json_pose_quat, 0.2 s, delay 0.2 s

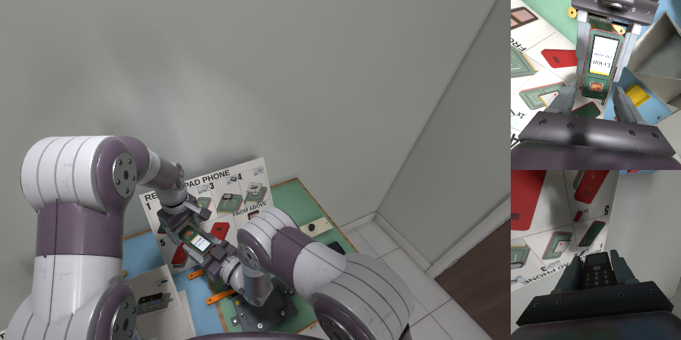R 392 177 187, 59 81 -1, -81 59 2, 52. L 410 203 214, -1 0 -100, -81 58 1, 66. Base. Camera 25 1 831, 72 0 -69, 0 -100 0
{"right": {"position": [0.392, 0.177, 0.187], "rotation": [0.625, -0.316, 0.635, 0.327], "gripper": 0.052}, "left": {"position": [0.410, 0.203, 0.214], "rotation": [0.002, 0.457, -0.889, -0.003], "gripper": 0.066}, "base": [0.000, 0.000, 0.000]}

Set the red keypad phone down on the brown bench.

{"right": {"position": [0.392, 0.178, 0.187], "gripper": 0.042}, "left": {"position": [0.410, 0.204, 0.207], "rotation": [0.002, 0.457, -0.889, -0.001], "gripper": 0.060}}
